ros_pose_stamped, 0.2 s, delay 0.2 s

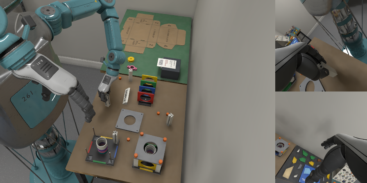R 413 -137 592, 0 0 -100, 100 0 0, 96, tips 15 -12 123, 21 106 124, 4 106 125. L 256 256 100, 0 0 -100, 5 100 0, 16, tips 15 -29 124, 21 -59 126, 4 -60 125. Base. Camera 663 -356 997, -23 61 -76, 92 39 3
right_pose: {position: {x: 0.4126, y: -0.1372, z: 0.5925}, orientation: {x: 0.707, y: 0.708, z: 0.000, w: 0.000}}
right_gripper: {position: 0.0960}
right_thumb: {thumb_x: 0.0150, thumb_y: -0.0120, thumb_z: 0.1231}
right_index: {index_x: 0.0212, index_y: 0.1056, index_z: 0.1243}
right_middle: {middle_x: 0.0040, middle_y: 0.1063, middle_z: 0.1253}
left_pose: {position: {x: 0.2563, y: 0.2558, z: 0.1002}, orientation: {x: -0.027, y: -1.000, z: -0.002, w: 0.002}}
left_gripper: {position: 0.0157}
left_thumb: {thumb_x: 0.0148, thumb_y: -0.0287, thumb_z: 0.1243}
left_index: {index_x: 0.0214, index_y: -0.0585, index_z: 0.1259}
left_middle: {middle_x: 0.0040, middle_y: -0.0603, middle_z: 0.1250}
base: {forward: 0.0000, left: 0.0000, turn_left: 0.000}

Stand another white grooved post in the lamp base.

right_pose: {position: {x: 0.4129, y: -0.1377, z: 0.5921}, orientation: {x: 0.707, y: 0.708, z: 0.000, w: 0.000}}
left_pose: {position: {x: 0.2740, y: 0.1716, z: 0.1634}, orientation: {x: 0.036, y: -0.999, z: -0.004, w: 0.000}}
left_gripper: {position: 0.0009}
left_thumb: {thumb_x: 0.0160, thumb_y: -0.0400, thumb_z: 0.1215}
left_index: {index_x: 0.0206, index_y: -0.0498, index_z: 0.1229}
left_middle: {middle_x: 0.0042, middle_y: -0.0568, middle_z: 0.1234}
